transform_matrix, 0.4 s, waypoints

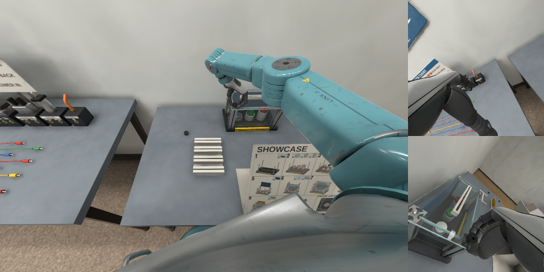R 577 -350 964, 0 0 -100, -52 -86 0, 20, tips 14 29 124, 25 64 125, 6 64 125. L 424 377 1213, 0 0 -100, -100 0 0, 96, tips 15 12 123, 21 -106 124, 4 -106 125. Base. Head -20 52. Camera 127 -26 1391, 58 -21 -79, -34 -94 0
right matrix: 0.855 -0.518 -0.002 0.577 -0.518 -0.855 0.001 -0.350 -0.003 0.001 -1.000 0.964; gripper: 0.020; thumb: 0.014 0.029 0.124; index: 0.025 0.064 0.125; middle: 0.006 0.064 0.125
left matrix: 0.000 -1.000 -0.002 0.424 -1.000 0.000 -0.002 0.377 0.002 0.002 -1.000 1.213; gripper: 0.096; thumb: 0.015 0.012 0.123; index: 0.021 -0.106 0.124; middle: 0.004 -0.106 0.125
base: 0.000 0.000 0.000
head: -0.347 0.906

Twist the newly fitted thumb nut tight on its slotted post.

right matrix: 0.946 -0.323 -0.003 0.578 -0.323 -0.946 0.000 -0.351 -0.002 0.001 -1.000 0.964; gripper: 0.022; thumb: 0.014 0.027 0.124; index: 0.025 0.065 0.125; middle: 0.006 0.066 0.125
left matrix: 0.000 -1.000 -0.002 0.423 -1.000 0.000 -0.002 0.377 0.002 0.002 -1.000 1.213
